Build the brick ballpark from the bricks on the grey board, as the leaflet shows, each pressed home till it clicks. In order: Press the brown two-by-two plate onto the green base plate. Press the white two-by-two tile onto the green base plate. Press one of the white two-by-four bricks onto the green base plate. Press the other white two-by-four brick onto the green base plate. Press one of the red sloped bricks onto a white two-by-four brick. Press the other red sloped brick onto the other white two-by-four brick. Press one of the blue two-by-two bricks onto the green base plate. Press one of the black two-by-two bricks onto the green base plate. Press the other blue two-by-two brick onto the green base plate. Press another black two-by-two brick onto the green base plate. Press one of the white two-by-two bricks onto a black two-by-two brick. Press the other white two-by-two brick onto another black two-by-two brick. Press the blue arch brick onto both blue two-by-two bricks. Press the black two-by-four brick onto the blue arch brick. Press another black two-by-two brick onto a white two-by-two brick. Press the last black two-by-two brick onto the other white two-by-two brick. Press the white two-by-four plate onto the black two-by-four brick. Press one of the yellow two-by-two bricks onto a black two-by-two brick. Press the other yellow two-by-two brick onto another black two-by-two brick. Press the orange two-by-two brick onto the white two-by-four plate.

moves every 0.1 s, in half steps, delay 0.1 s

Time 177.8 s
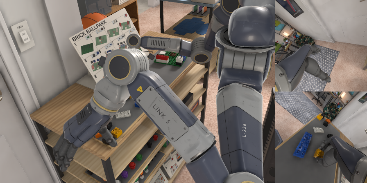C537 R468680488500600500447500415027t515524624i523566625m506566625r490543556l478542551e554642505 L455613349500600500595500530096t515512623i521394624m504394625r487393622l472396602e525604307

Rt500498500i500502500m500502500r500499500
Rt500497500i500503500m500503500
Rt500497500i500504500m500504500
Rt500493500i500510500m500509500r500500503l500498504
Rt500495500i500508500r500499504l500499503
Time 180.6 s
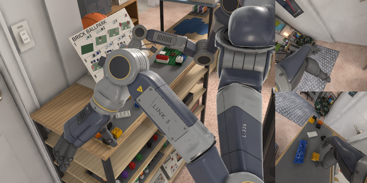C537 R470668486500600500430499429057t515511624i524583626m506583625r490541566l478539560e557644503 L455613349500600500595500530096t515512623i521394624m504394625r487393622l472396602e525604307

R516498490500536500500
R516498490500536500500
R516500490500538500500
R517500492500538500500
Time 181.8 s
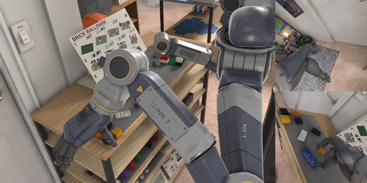C537 R480669480499600500400499506057t515511624i524583626m506583625r490541566l478539560e575652481 L455613348500600500595500530096t515512623i521394624m504394625r487393622l472396602e525604307

R517504492500536500500
R515506493500536500500
R513510495500534500500
R509514496500520500500
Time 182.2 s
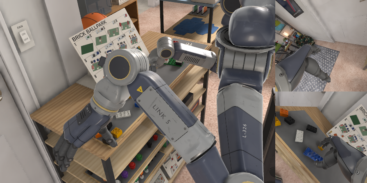C537 R483670478499600500406499533057t515511624i524583626m506583625r490541566l478539560e579652477 L455613348500600500595500530096t515512623i521394624m504394625r487393622l472396602e525604307

R506516499
R504510501
hold
R502500502
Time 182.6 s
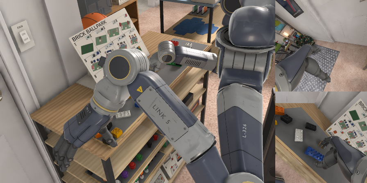C537 R484673478500600500408500539057t515511624i524583626m506583625r490541566l478539560e580652476 L455613348500600500595500530096t515512623i521394624m504394625r487393622l472396602e525604307

hold
R502502500t500505500i500496500m500496500
R502510500500502498500t500506500i500495500m500495500
R502518500t500506500i500495500m500495500
R500524500t500504500i500495500m500495500
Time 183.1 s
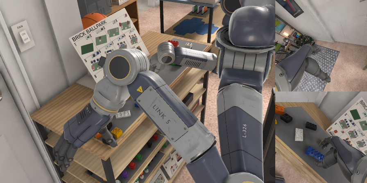C537 R484674478500600500408500539049t515516624i524579626m506579626r490541566l478539560e580652476 L455613348500600500595500530096t515512623i521394624m504394625r487393622l472396602e525604307

R500526500t500504500i500495500m500495500
R502522502t500504500i500495500m500495500
R504514501t500504500i500495500m500495500
Rt500504500i500494500m500495500
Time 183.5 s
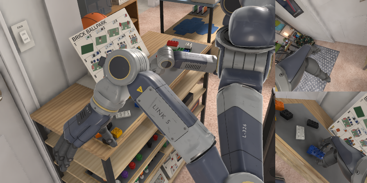C537 R483679477501600500408501539038t515520624i524573626m506573626r490541566l478539560e582652474 L455613348500600500595500530096t515512623i521394624m504394625r487393622l472396602e525604307

Rt500504500i500494500m500495500
R500500502t500504500i500494500m500494500
Rt500501500i500494500m500494500
Rt500505499i500497499m500498499
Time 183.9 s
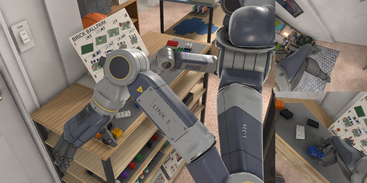C537 R483680477501600500408500539029t515523625i524567626m506567626r490541566l478539560e582652474 L455613348500600500595500530096t515512623i521394624m504394625r487393622l472396602e525604307

Rt501515496i499494498m500495497r500500498l501500498
Rt502524493i498491497m499492496r500500497
Rt503526492i498489496m499489495l501500497
Ri499487496m499488496r500500497
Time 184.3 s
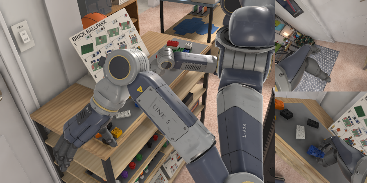C537 R483680477501600500408501539027t515525624i523566625m506567625r490541564l479539558e582652474 L455613348500600500595500530096t515512623i521394624m504394625r487393622l472396602e525604307

Ri499487496r500500497l501500497
R502494502
R502474502r500500497l500501498
R505452503l500500498
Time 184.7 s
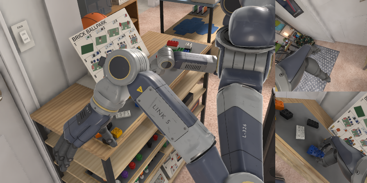C537 R483679477501600500408501539026t515525624i524566625m506566625r490540561l479539555e582652474 L455613348500600500595500530096t515512623i521394624m504394625r487393622l472396602e525604307

R517446519
R527450539t502524493r500501498l500501498
R543460562500502500500
R554470578
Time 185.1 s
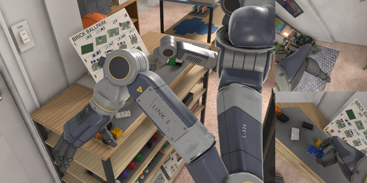C537 R487668483500600500408500539026t515525624i524566625m506566625r490541558l479540552e581652475 L455613348500600500595500530096t515512623i521394624m504394625r487393622l472396602e525604307

R560480585500502500500r500501499l500501499
R560486585500502500500
R560490585500502500500
R560492587500502498500r499501499
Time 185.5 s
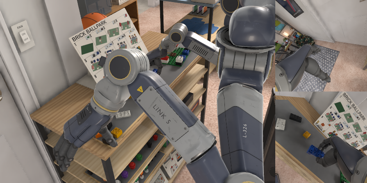C537 R500664501500600500409500541026t515525624i524566625m506566625r490542557l478541551e586651467 L455613348499600500595500530096t515512623i521394624m504394625r487393622l472396602e525604307

R560492587500502498500
R560494587500502500500
R560496587
R562498587500502500500
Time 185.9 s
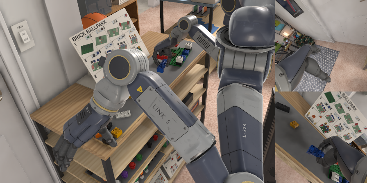C537 R513662520500600500409500542026t515525624i524566625m506566625r489543556l478541551e583651465 L455613348500600500595500530096t515512623i521394624m504394625r487393622l472396602e525604307

R560498587502504500500
R560500587
R560502587500502498500
R560502587
